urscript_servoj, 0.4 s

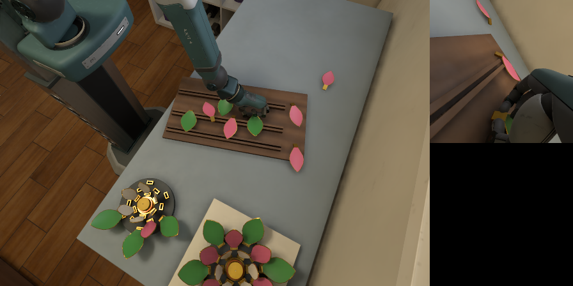R joints -13 58 106 -30 -14, 625 134 14, 19 -11 -98, 90 40 13, 3, tips 18 33 106, 18 58 107, 6 44 72. Torso joints 686. Base. Camera 701 -266 710, -21 32 -92, 89 46 -4
servoj([-0.2225, 1.0163, 1.8551, -0.5263, -0.2466])
rq_move(248)
set_thumb([0.018, 0.033, 0.106])
set_index([0.018, 0.058, 0.107])
set_middle([0.006, 0.044, 0.072])
set_torso([0.686])
set_base([0.000, 0.000, 0.0000])

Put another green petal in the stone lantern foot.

servoj([-0.2228, 0.9923, 1.8680, -0.5153, -0.2464])
rq_move(255)
set_thumb([0.019, 0.038, 0.104])
set_index([0.019, 0.052, 0.105])
set_middle([0.006, 0.044, 0.068])
